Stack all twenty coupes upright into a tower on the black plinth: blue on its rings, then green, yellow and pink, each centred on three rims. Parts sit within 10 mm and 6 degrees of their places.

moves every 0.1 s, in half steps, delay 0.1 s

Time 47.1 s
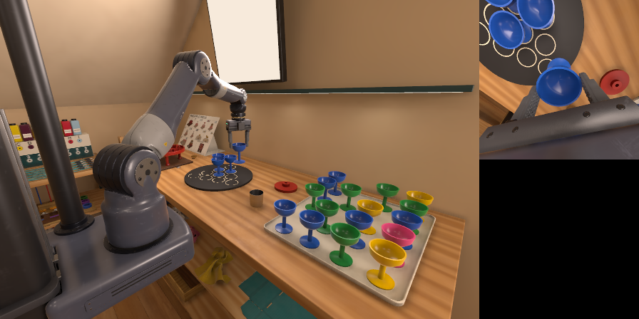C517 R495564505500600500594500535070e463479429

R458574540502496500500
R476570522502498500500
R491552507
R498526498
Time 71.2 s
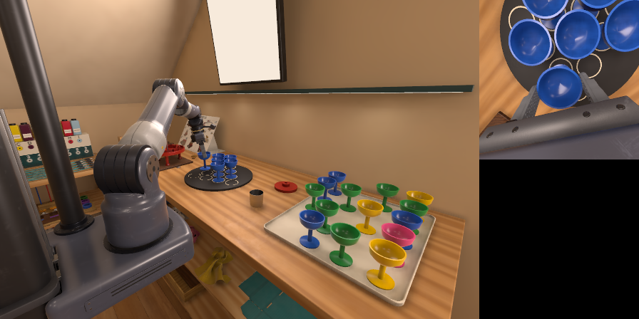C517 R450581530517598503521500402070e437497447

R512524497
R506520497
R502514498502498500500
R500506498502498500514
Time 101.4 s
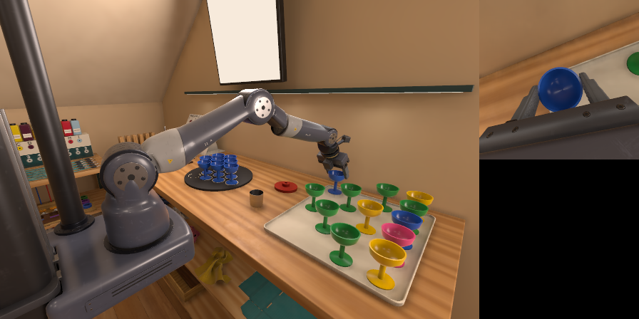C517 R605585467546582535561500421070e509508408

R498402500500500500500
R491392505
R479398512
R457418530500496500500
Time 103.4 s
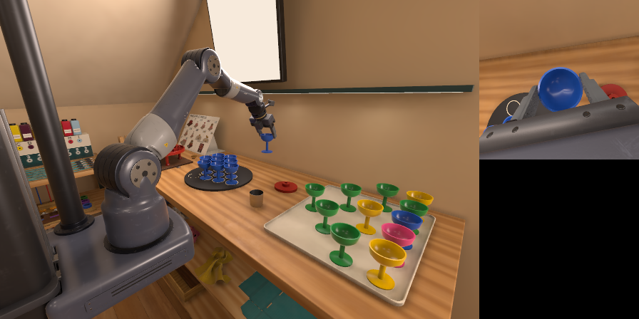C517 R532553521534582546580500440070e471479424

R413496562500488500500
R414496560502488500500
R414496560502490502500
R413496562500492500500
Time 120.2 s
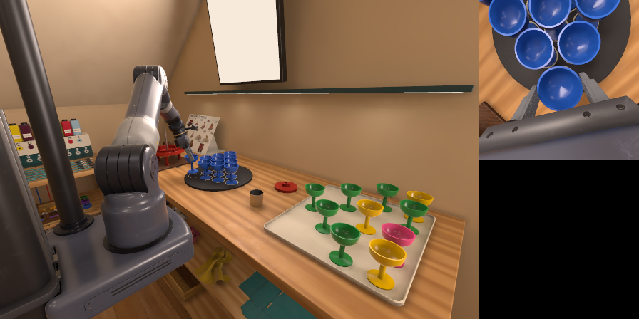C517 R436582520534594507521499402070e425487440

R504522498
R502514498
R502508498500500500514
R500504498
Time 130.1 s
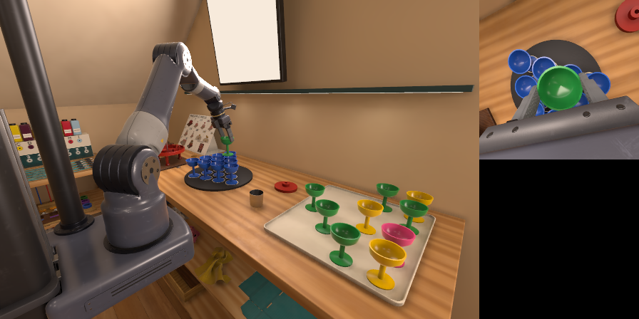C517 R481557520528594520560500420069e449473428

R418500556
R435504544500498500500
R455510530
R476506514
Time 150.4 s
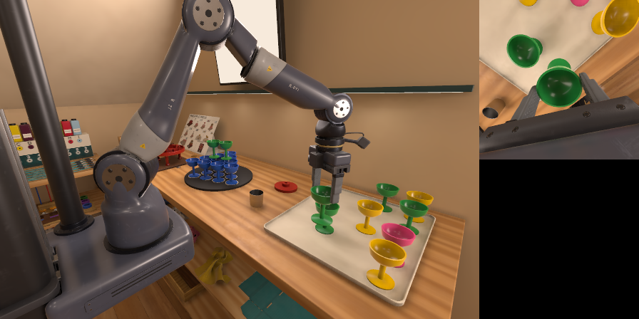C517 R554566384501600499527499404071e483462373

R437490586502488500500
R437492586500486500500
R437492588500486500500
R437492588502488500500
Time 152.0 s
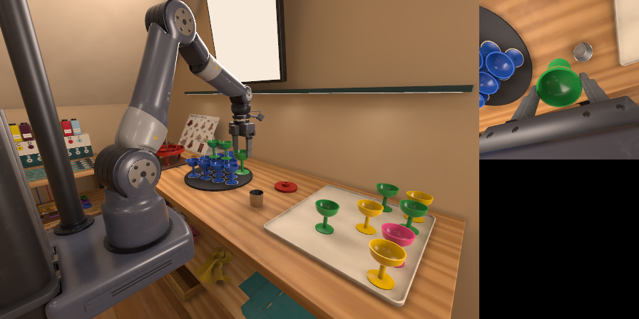C517 R497559463501600499565499424071e456459403

R437492586502486500500
R437492586502486500500
R439494586500488502500
R437494586500488502500
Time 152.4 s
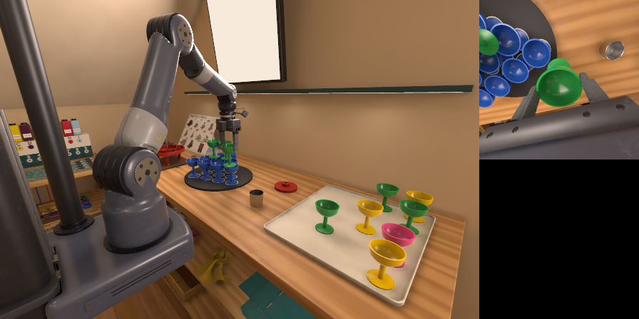C517 R485558480501600500572499430071e454462411

R437494584502490500500
R439494584502490500500
R442498581502492500500
R453504566502494500500
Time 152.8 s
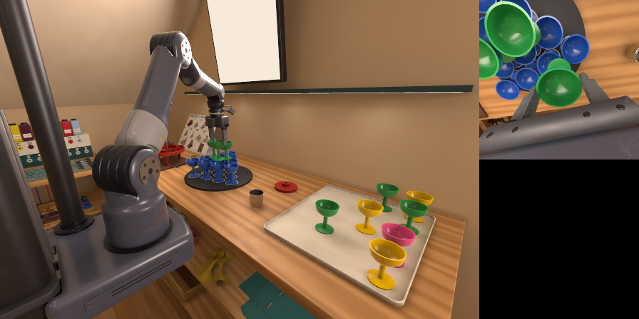C517 R471557500501600499577499437071e450469423

R467506543
R484504520
hold
hold
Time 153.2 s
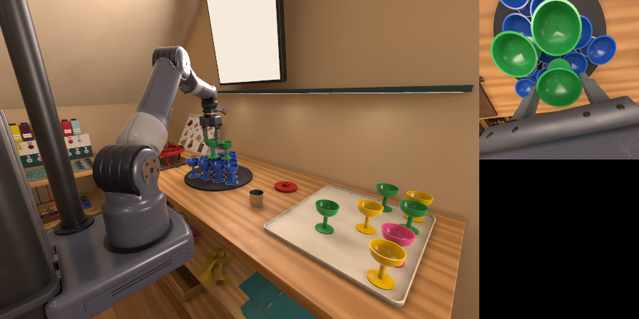C517 R463559511501600500579499439071e447476431

hold
hold
hold
R503498494
hold
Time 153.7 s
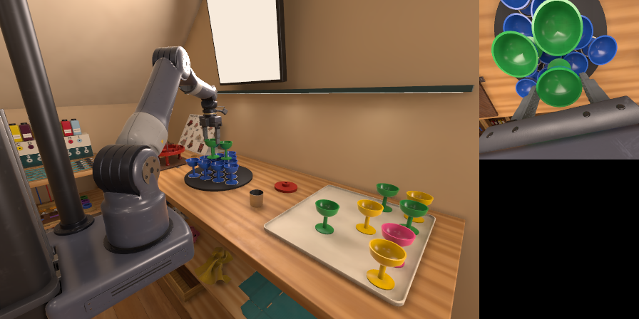C517 R463559511501600500579500439071e447476431

hold
hold
R500508502
R501518508
R501522508
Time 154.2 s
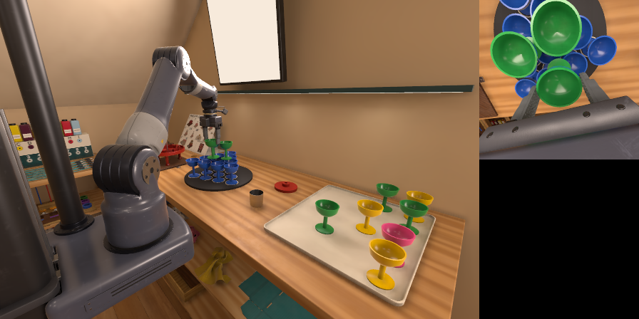C517 R464560511501600500579500439071e447477432

R500520502
R500514498
R500508498500498500513
hold
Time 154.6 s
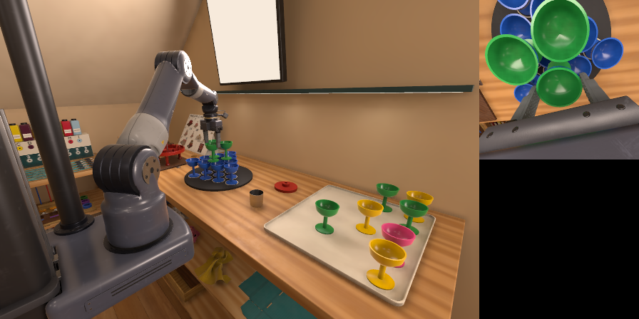C517 R464564512501600500579500439071e447478433

R500498498500500500500
hold
hold
hold
R501478494
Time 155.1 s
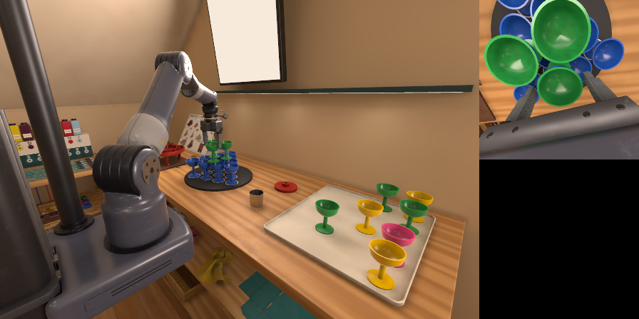C517 R464564512501600500579499439084e448479433

R507458487500502502500
R530456463502504502500
R555466437500506500503
R566482424500508500500
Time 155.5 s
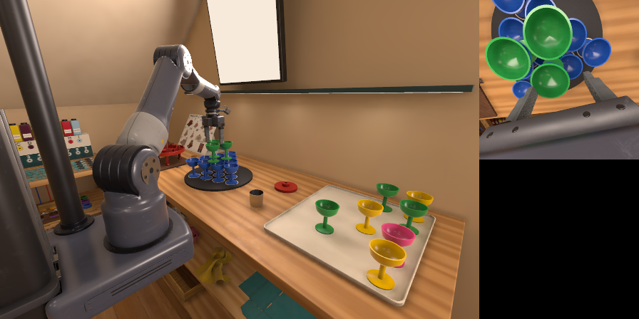C517 R468557507500600500578500437084e449475429

R570498423500510500500
R570510421500510500500
R570514421500510500500
R570516423500512500500
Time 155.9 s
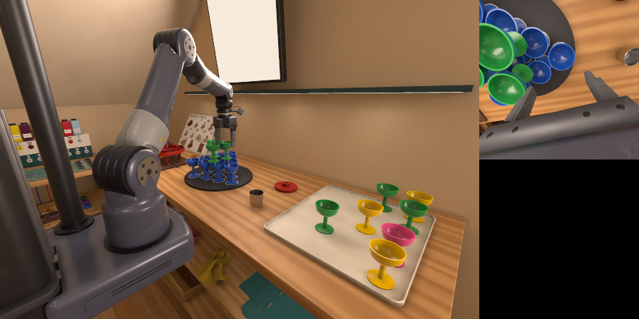C517 R484558491500600500573501432087e454467418

R570516423500512500500
R568516422498512500500
R568516422498514498500
R570518423500514498500
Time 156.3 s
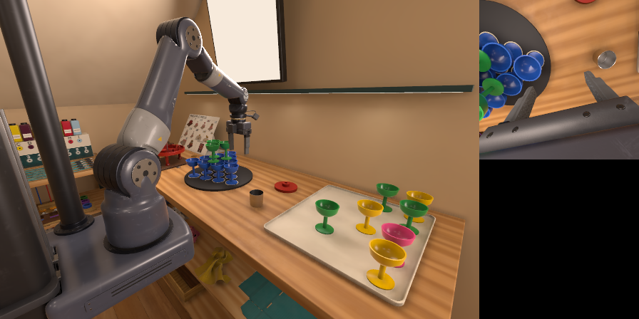C517 R499561474499600500567500425087e460463410

R570518423500514500500
R568516422500516500500
R568516422500516500500
R568516422498514500500
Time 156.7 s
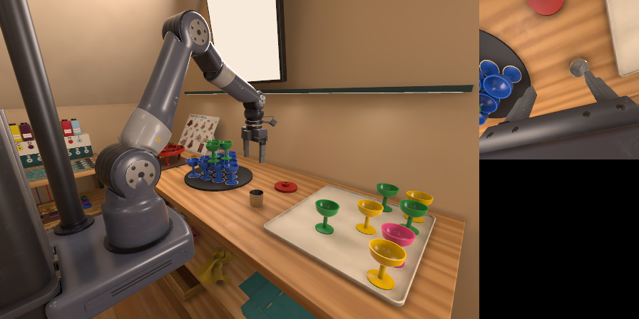C517 R514566457499600501557501418087e466462404

R570518423498514498500
R568518422500514498500
R568518422500514500500
R570518423500514500500
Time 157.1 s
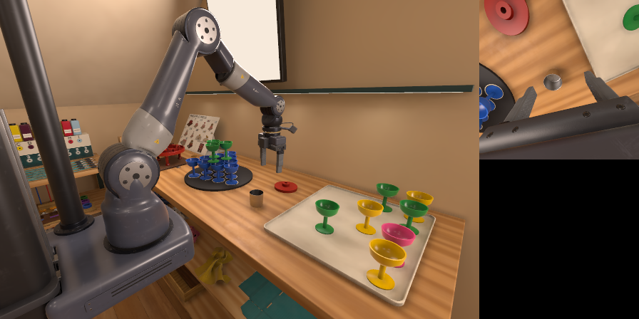C517 R530570441500600500548501412087e473463398

R570518423500514500500
R568516424498512498500
R568516424498512498500
R568516424500512500500
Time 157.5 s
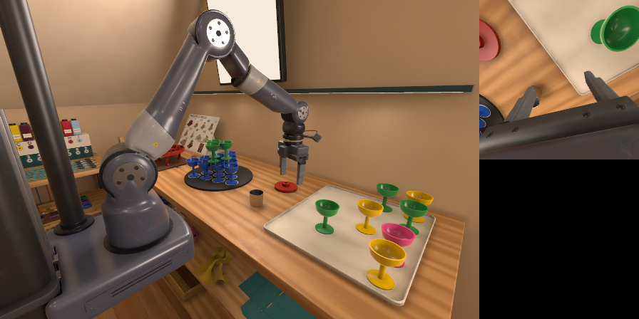C517 R547574422500600500538500408087e484467391

R568518422500510500500
R568518424500508498500
R566516428500508498500
R552512441498506500500
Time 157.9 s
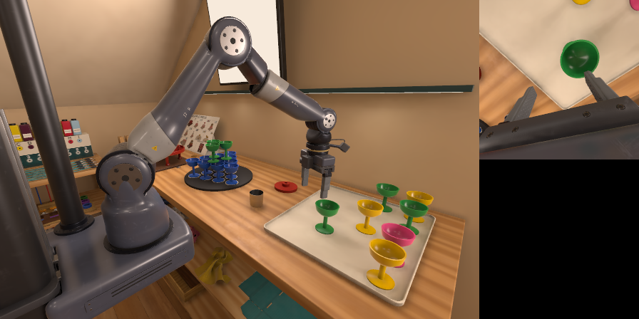C517 R561578408500600501533501405087e492471386

R536508457498504500500
R516504480
hold
hold
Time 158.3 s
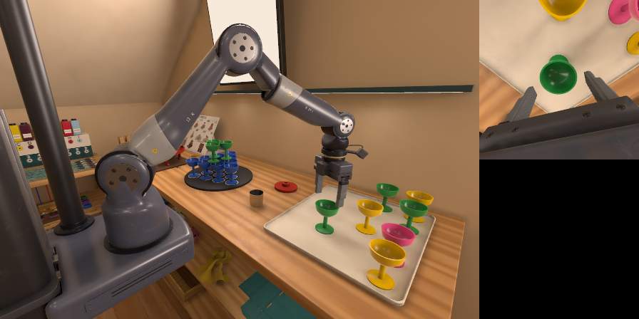C517 R567580400499600500530500405087e498476382

hold
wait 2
R498498502
hold
hold
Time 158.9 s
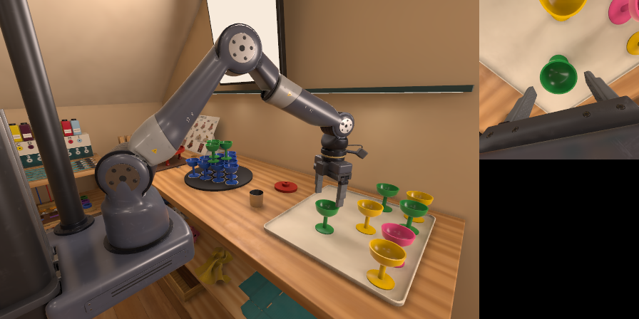C517 R567580400500600500530500405087e498476382

hold
R500516498
R500532498
R500538498
R500532500500502498497
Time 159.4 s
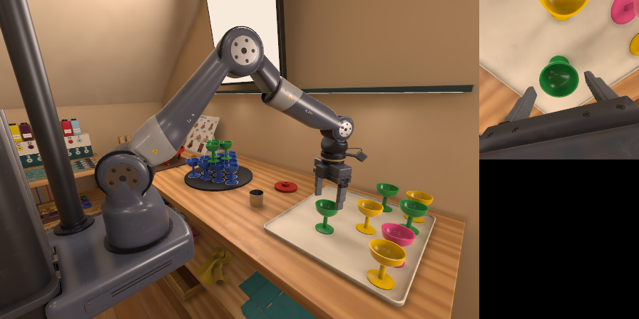C517 R567584400500600500530500405087e500478383

R498520500
R498510500
hold
hold
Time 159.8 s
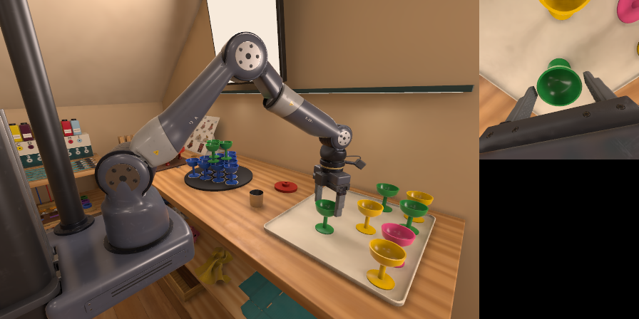C517 R568589401500600500529500404084e501479383

R498498498500498500481
hold
hold
R498500500
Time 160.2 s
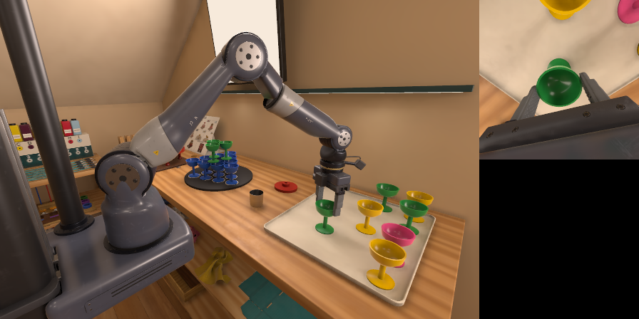C517 R568589400500600500530500405071e501479383

hold
R498500500502500500493
R498500500502502500504
hold
R498500500500500500500
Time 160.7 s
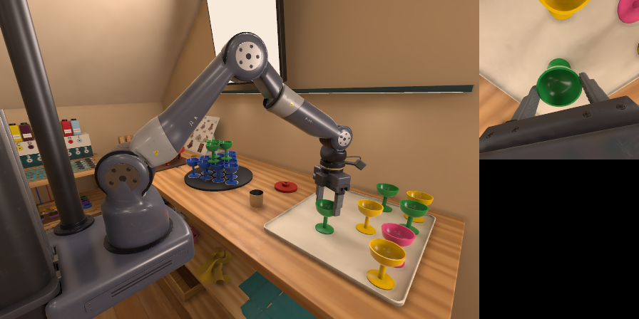C517 R568589400500600500529500404070e501479383

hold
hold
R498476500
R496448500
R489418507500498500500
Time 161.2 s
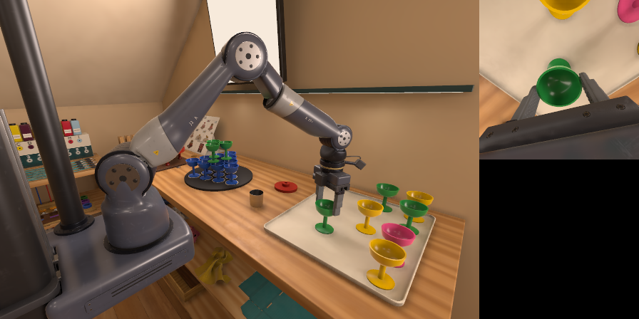C517 R567587401500600500530500404070e500479383

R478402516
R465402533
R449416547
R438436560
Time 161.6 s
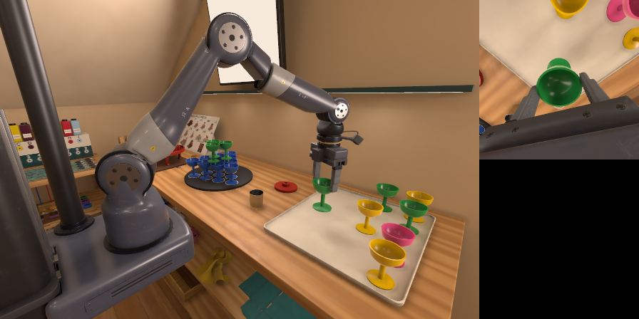C517 R563568405500600500530500405072e491470383

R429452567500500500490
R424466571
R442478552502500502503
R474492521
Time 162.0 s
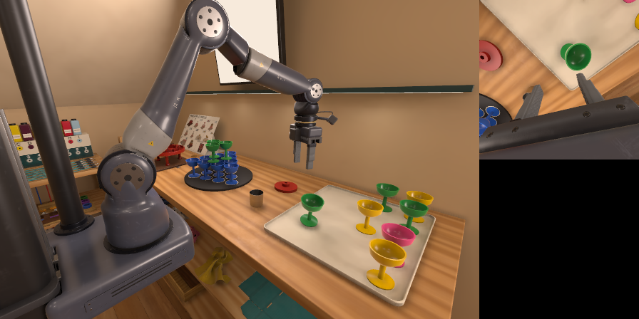C517 R549556419501600500530500405062e478462387

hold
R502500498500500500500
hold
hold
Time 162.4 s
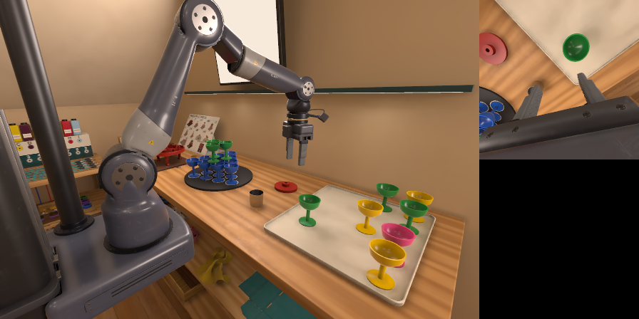C517 R545556422500600500530500405065e476461387

R505514492500500500514
R514532483
R525552474
R531566469500500500513
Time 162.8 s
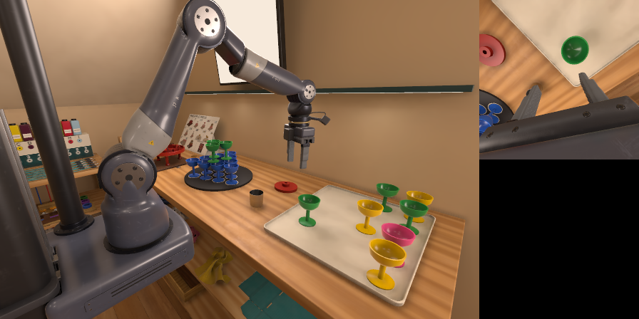C517 R547559420500600500530500405074e479462387

R532574465
R531570467
R525554472
R516538480
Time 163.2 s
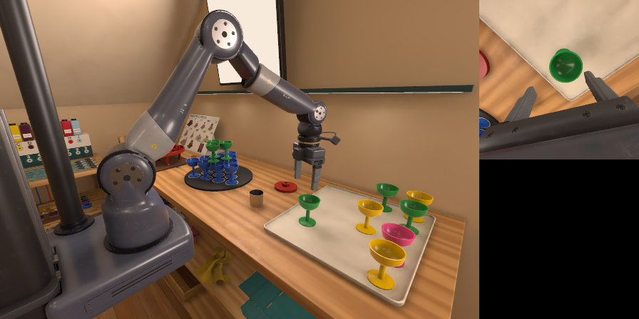C517 R555576413499600500530500405087e490470387

R507518491
R502504496
hold
hold
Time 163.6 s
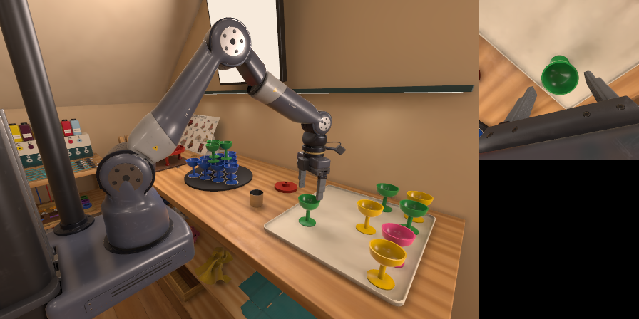C517 R556580411500600500530500405087e492472387

R498514498500502498500
R496532498
R496538498
R498532498500500500497
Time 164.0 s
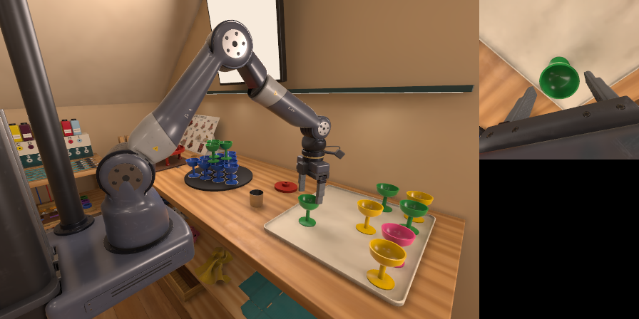C517 R556584411500600500529500404087e493473388

R498520498
R498510498
hold
hold
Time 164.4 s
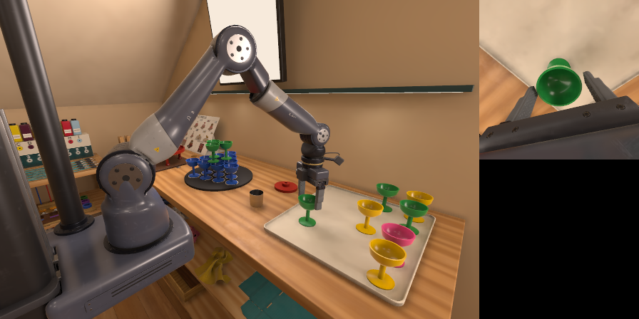C517 R556589411500600500529500404084e495475388

R498498500500500500481
hold
R500500500
hold
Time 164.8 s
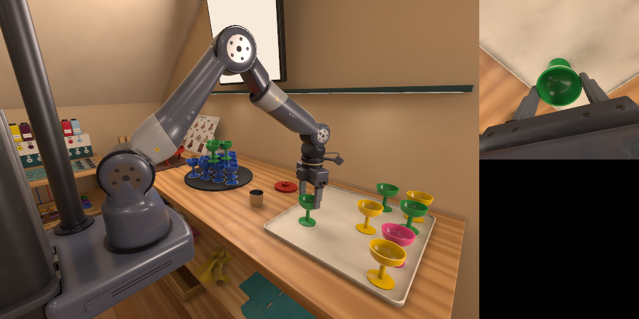C517 R556588411500600500529500404070e495475388

hold
R498500498500500500494
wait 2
R498476498
R496448500
R494418503
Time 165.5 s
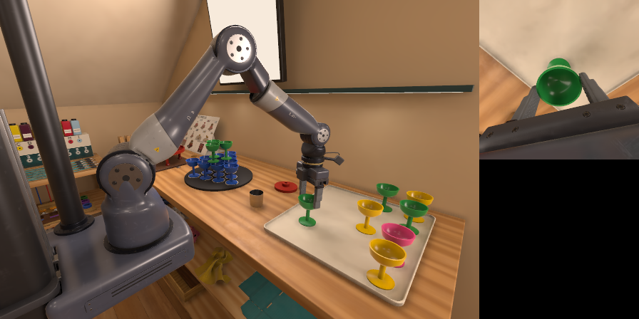C517 R556587411500600500530500404070e494474388

R487402509
R473396523
R460406538
R444424553
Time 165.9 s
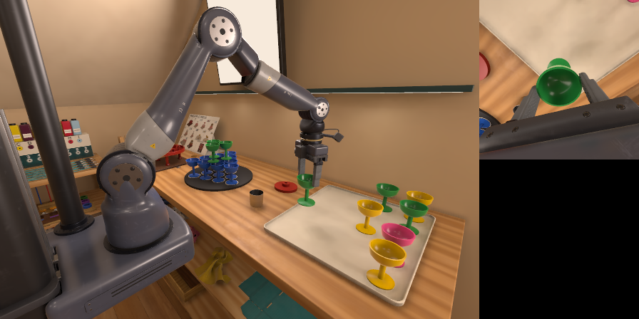C517 R553567413500600500530500404070e485466386

R433442564
R426458571
R422470573
R422474573
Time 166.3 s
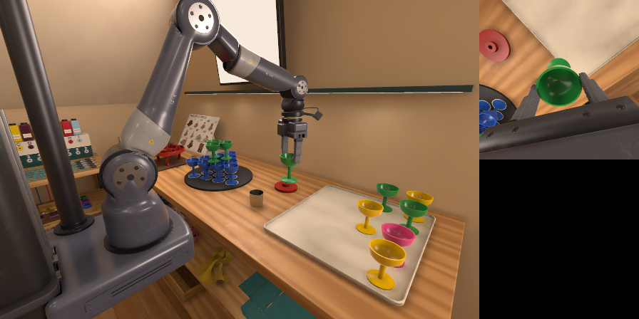C517 R540554427500600500530499404070e473459388

R422474575
R424474575
R424476573
R422474575
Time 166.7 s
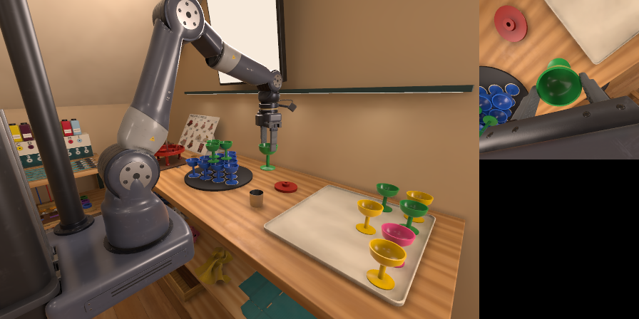C517 R523548444500600499530499404070e464457392

R422474575502500500500
R422474575
R422474573
R424476573
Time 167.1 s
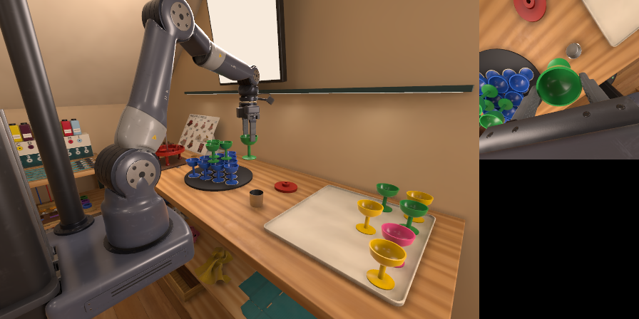C517 R506543460501600500530500404070e457456396

R424476573
R424474575
R424474575
R424476573
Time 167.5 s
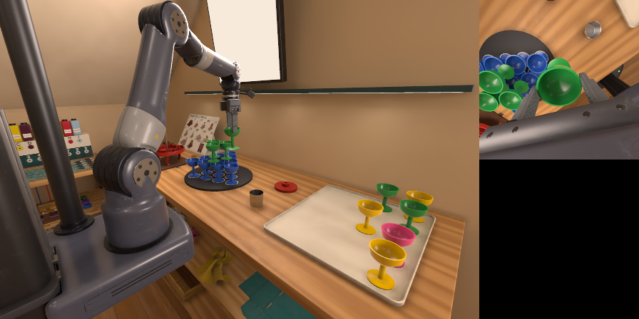C517 R489537477501600500530499404070e452458403

R422474573
R424474573
R424474573
R422476575
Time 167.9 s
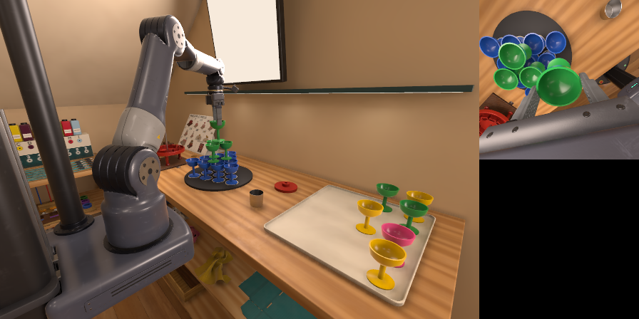C517 R472532494501600500530499404070e448462413

R422480573
R424494575
R429514569
R440550556
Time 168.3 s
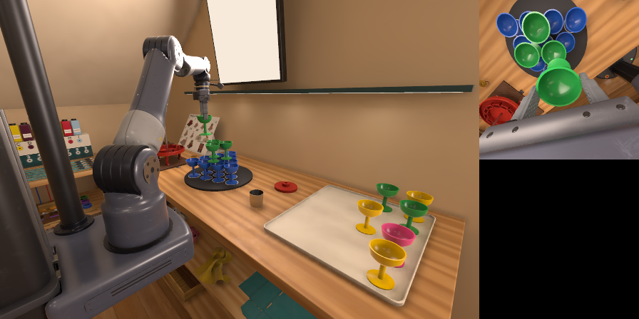C517 R455529511500600499530499405070e443471427

R458580540
R480598520
R493600505
R498584498
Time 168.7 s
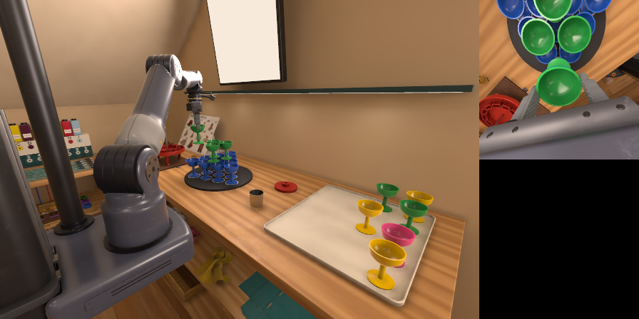C517 R445544521500600499530499405070e439481436

R500560498
R500530498
R500508496
hold
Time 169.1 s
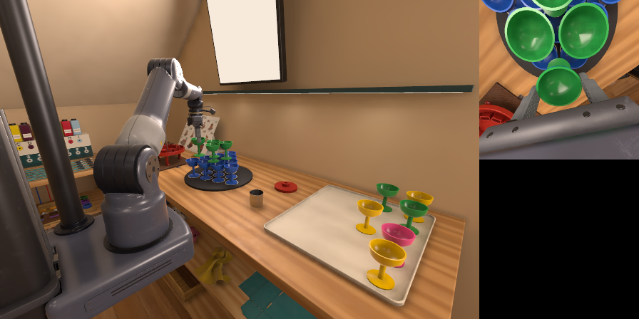C517 R445559521500600500530500405070e439483438

hold
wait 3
R502498496
hold
hold
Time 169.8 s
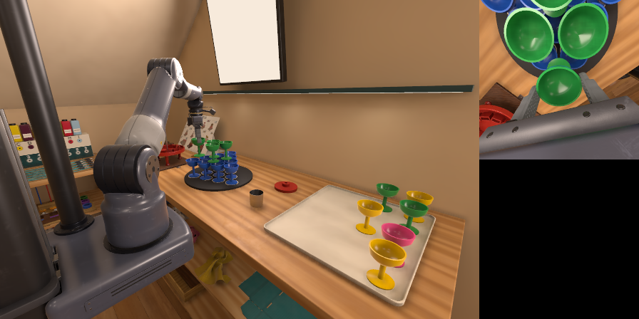C517 R445559521500600500530500405070e439482437

hold
R504506496
R508516497
R508522497
R504520496
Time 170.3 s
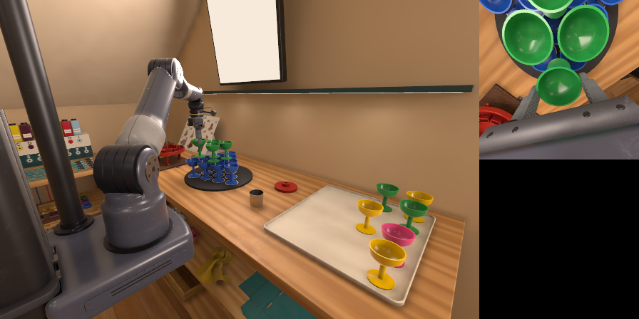C517 R446561520500600500530500404070e439483438

R502512496
R500506498502500500514
hold
hold
